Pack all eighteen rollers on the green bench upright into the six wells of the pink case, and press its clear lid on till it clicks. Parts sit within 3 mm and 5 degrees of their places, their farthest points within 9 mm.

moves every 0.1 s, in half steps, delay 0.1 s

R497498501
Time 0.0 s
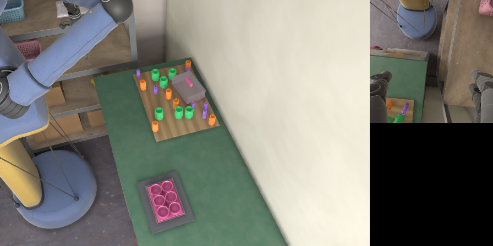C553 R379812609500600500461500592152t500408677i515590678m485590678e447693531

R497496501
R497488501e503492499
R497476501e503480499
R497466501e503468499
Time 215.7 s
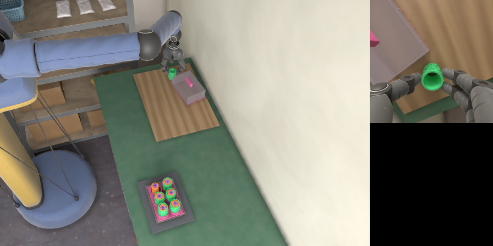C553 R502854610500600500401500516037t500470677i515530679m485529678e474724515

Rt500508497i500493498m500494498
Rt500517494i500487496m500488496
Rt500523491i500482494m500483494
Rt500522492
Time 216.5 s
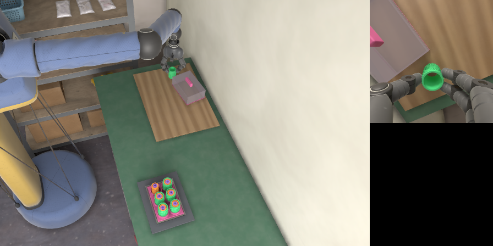C553 R502848610500600500401500517034t500472676i515528678m485528678e475720514

R497424493e505454491
R495424485
R494440459500502500500
R491466422500504500500
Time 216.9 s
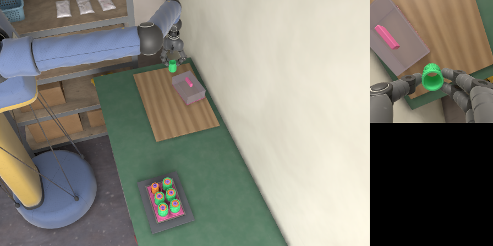C553 R502833605501600500401501517034t500472676i515528678m485528678e477710506

R490482396499504502500
R492490390499504502500e518492396
R491496392499506502500e514490396
R488498392499506502500
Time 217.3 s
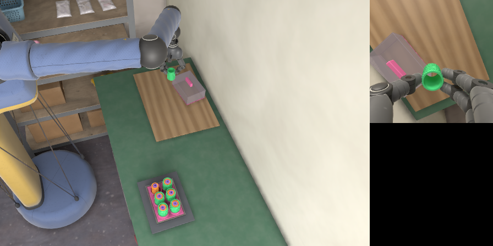C553 R500831582501600501402501521034t500472676i515528678m485528678e481707482

R487496394499504502500
R488496392499504502500
R491496392499504502500
R491496392499504502500e491496399
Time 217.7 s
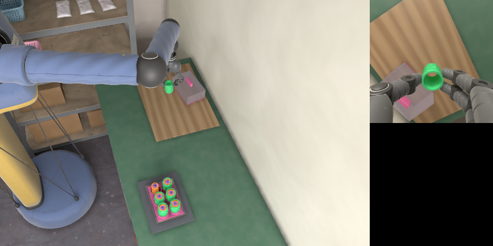C553 R498831558500600501403500524034t500472676i515528678m485528678e481706458

R490496393499504502500e487494401
R490498393498504499500e483498404
R488498392498506499500e478500400
R488498392499506502500e474502400
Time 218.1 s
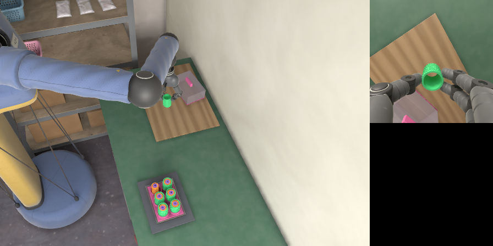C553 R497831533501600501404501527034t500472676i515528678m485528678e477704435

R491496392499504502500e469502400
R491494392499504502500e465500399
R488496392499504502500e460504404
R490496393498504499500e456504403
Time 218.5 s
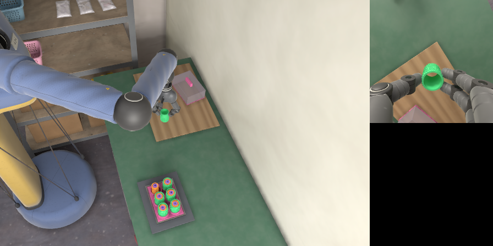C553 R495830509500600501405500530034t500472676i515528678m485528678e469704412

R490496393498504499500e451506403
R490494393499504502500e450500409
R488498392499506502500
R490498393
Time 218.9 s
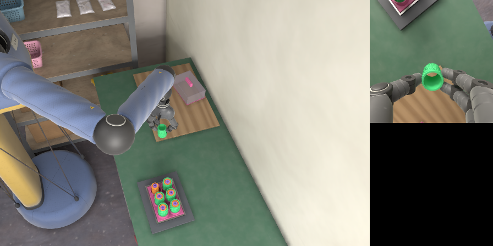C553 R493830485500600501406500534034t500472676i515528678m485528678e458705391

R491496392498504499500
R491494392498506499500
R488496392
R488496392500504500500e427510428
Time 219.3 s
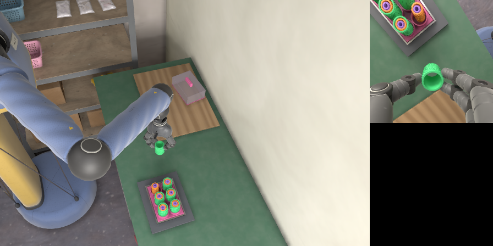C553 R491830460500600501407500537034t500472676i515528678m485528678e442708371

R490496393500506500500e426508432
R490496396497506501500
R491498403497506501500
R491504415
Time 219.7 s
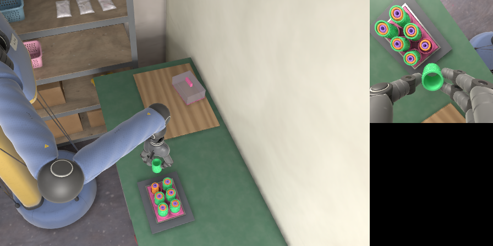C553 R489830437500600501409500541034t500472676i515528678m485528678e426710357

R493512435
R495518455
R495516474
R496508491
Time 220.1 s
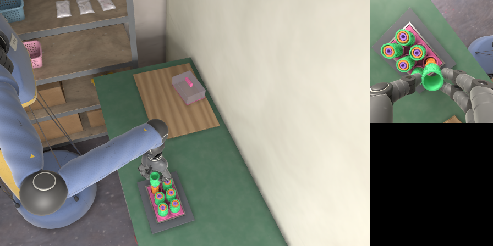C553 R489834426500600500409500541034t500472676i515528678m485528678e419712352

hold
hold
hold
hold
R497504501
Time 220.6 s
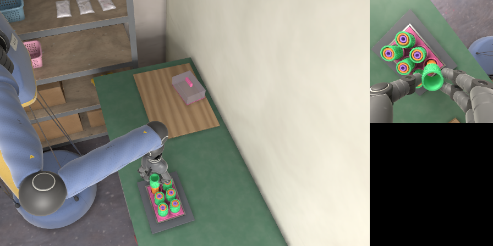C553 R488834425500600500409500541034t500472676i515528678m485528678e419712352

R498512499501500503500
R500520500
R499524502
R498530503
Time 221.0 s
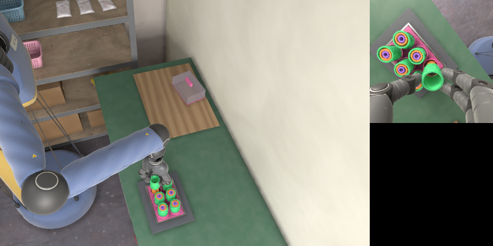C553 R489839425498600500409498541034t500472676i515528678m485528678e421713353

R498536503
R499538502
R499536502e515502509
R498530503e515498509
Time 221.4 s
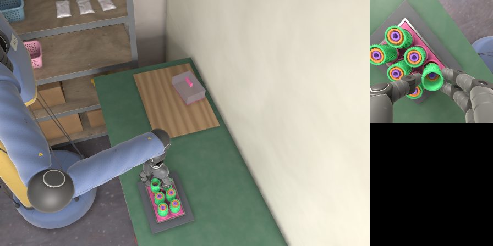C553 R489848425498600500409498541034t500472676i515528678m485528678e424714356

R498522503
R497514501
R497508501
hold
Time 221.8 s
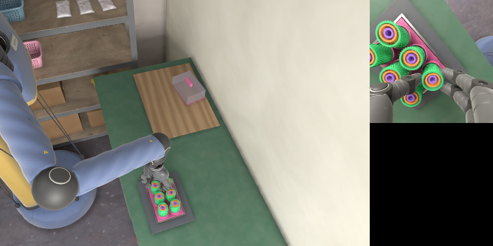C553 R489852426498600500409498541034t500472676i515528678m485528678e425714357

hold
R497496501
hold
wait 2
R497498501500498500500t500513496i500489497m500490497
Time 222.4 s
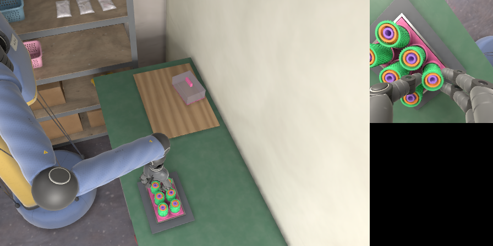C553 R489852426499600500409499541034t500472676i515528678m485528678e425714357

R497500501t500502500i500498500m500498500
Rt500499500i500501500m500501500
R497500501500502500500t500498500i500502500m500502500
R497500501500500500500t500497500i500503500m500503500
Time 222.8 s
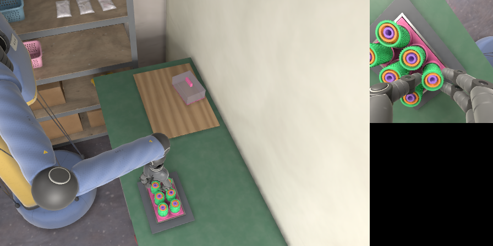C553 R489852426498600500409498541037t500470676i515530678m485529678e425714357

R497494501t500497500i500503500m500503500
R496478502499498497500m500503500
R497458505t500498500
R500444519t500498500i500501500
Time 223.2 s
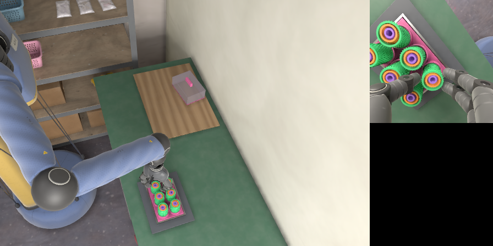C553 R489850426499600500408499540044t500467676i515533678m485533678e423714355

R505444538498498499500m500501500
R511458556498494499500
R514478569500488500500
R516488582500484500500e559486550
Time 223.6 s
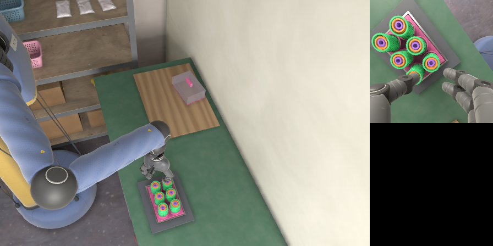C553 R491840435500600500407500537046t500465676i515534678m485533678e429712360

R519492593500480500500e569486560
R519490600500480500500e573486569
R520492603500482500500
R520492606500482500500
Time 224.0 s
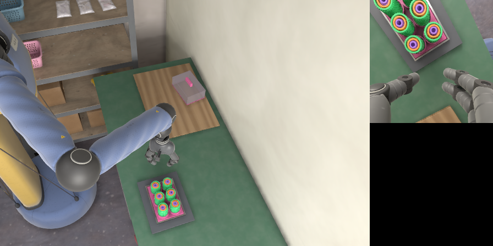C553 R496839455500600500403500523046t500465676i515534678m485534678e445708375

R520492606502482501500
R523490605503482499500e562492584
R521492604501482498500
R521492604501482498500
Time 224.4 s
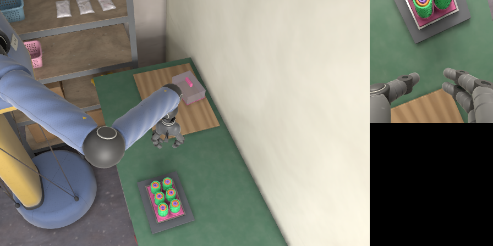C553 R502838479500600500400500510046t500465676i515534678m485534678e460706394

R519492605500482500500
R519492605500482500500e549496593
R520492606501482498500e543494591
R521490604501482498500
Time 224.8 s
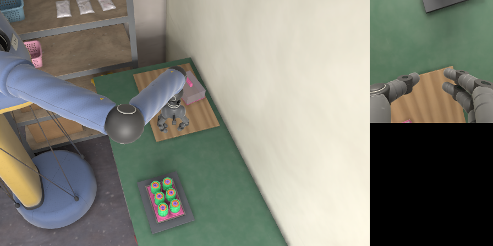C553 R507837502500600500400500496046t500465676i515534678m485534678e471704415

R521490604500482500500
R523490605501482498500
R520494603501482498500
R520492603501482498500e524498596
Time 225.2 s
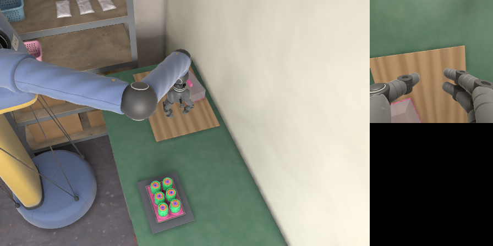C553 R512836525500600500402500482046t500465676i515534678m485534678e478705436

R520490606501482498500e521496601
R520490606501482498500e517502608
R520494606501482498500e511504605
R520492606501482498500e507506605
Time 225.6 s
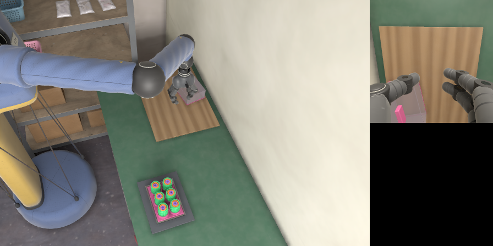C553 R518834548500600500405500468046t500465676i515534678m485534678e481703459

R521490601501482498500
R521490597501480498500
R517496592501478498500
R514500581501482498500
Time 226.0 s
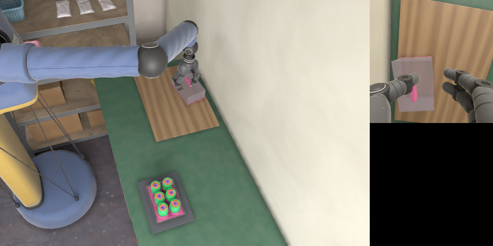C553 R523833570500600500411500454046t500465676i515534678m485534678e481704482

R512504566501490498500
R509512547
R505518534
R500512519
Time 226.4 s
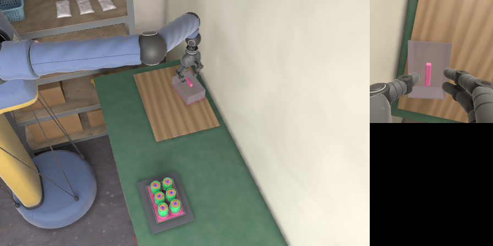C553 R526836583500600500414500448046t500465676i515534678m485534678e480708494

hold
hold
hold
R496510500t500504500i500496500m500496500
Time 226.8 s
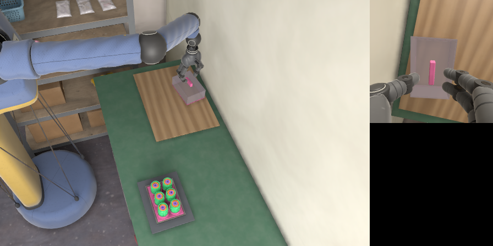C553 R526837585500600500414500448046t500465676i515534678m485534678e480708495

R496524500t500511500i500488500m500488500
R496532500t500511500
R496530500500502500500t500505499i500496499m500496499
R497524501t500502500i500497500m500498500
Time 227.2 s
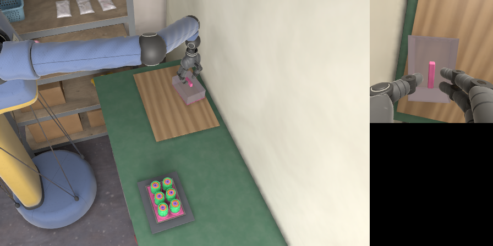C553 R526843585500600500414500449026t500475676i515524678m485524678e480713496

R497516501t500504499i500496499m500496499
Rt500512497i500490498m500490498
Rt500501500i500499500m500499500
R497496501t500505499i500496499m500496499
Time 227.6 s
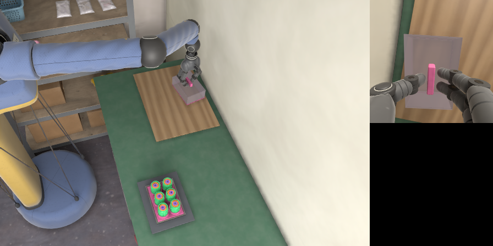C553 R526846584500600500414500449013t500482674i515518677m485518677e479714496

Rt500495502i500504501m500504501
Rt500500502i500498501m500499501
Rt500501501i500498501m500498501
Rt500504501i500496501m500497501
Rt500505500i500495500m500496500
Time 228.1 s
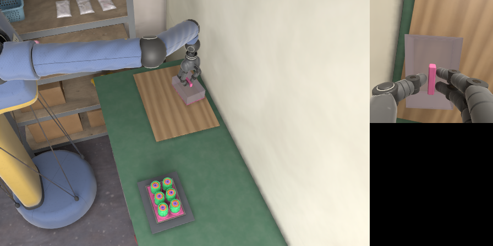C553 R526846584500600501414500449014t500481676i515517678m485518678e479714496

Rt500499500i500498500m500495500
Rt500502499m500499499
Rt500510496i500493497m500494497
Rt500519492i500487494m500489495
R497494501t500523489i500483492m500484493
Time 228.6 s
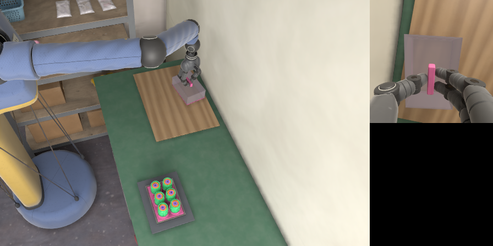C553 R526846584500600501414500449010t500483676i515515678m485516678e479714496

R497478498i500483493e500486507
R495462490t500521490e501474494
R492454460e507472462
R484460425e509478426
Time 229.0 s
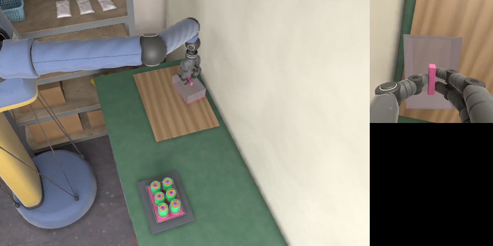C553 R525841582500600500414501449008t500485676i515515678m485515677e480709491

R485464405500502500500e509478407
R480482397499504502500e506468413
R481486395499506502500e501490402
R480484397e497502393
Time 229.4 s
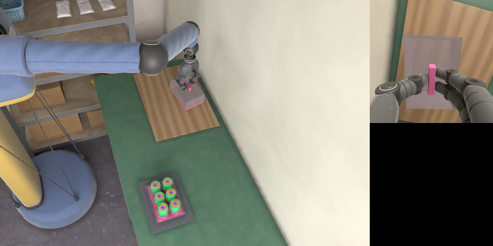C553 R522836561501600500413501451008t500485676i515515678m485515677e482703468

R482480398499502502500
R482478398499504502500
R482480398
R481484395499504502500
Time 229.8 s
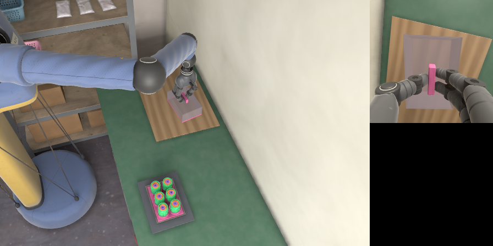C553 R519833538500600501411501453008t500485676i515515678m485515677e479700444

R480484397
R482484398497502501500e474488412
R484484399498504499500e470486414
R482484398
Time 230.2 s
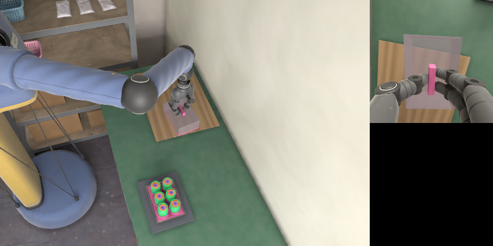C553 R515830515501600500410501455008t500485676i515515678m485515677e473698423

R483482396499502502500
R481486395499504502500
R482484398
R480484397499504502500e453500416
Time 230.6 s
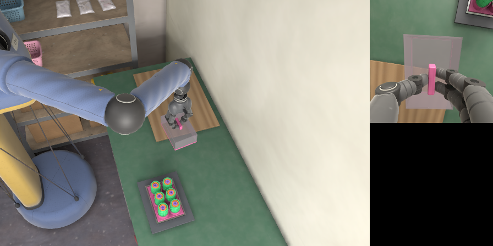C553 R512827492501600500409501458008t500485676i515515678m485515677e463697401

R481484400e451500419
R482484398498504499500e447502421
R482484398
R482484398499502502500
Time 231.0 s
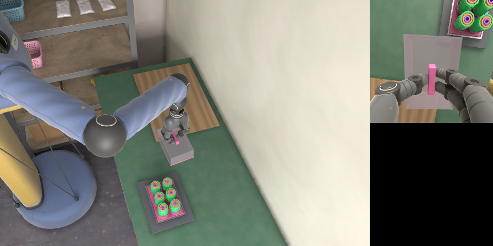C553 R508825469501600500408501460008t500485676i515515678m485515677e451698383

R480484397499504502500
R480484397
R480484397498504499500e434512435
R484484399
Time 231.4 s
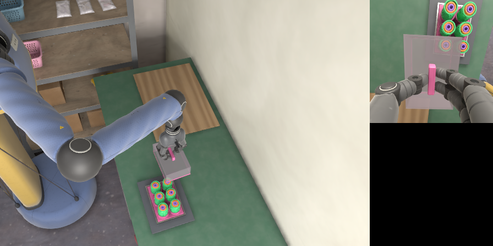C553 R504822445500600501407500462008t500485676i515515678m485515677e436701366

R484486402499504502500
R484490406499506502500
R484500418
R485512432
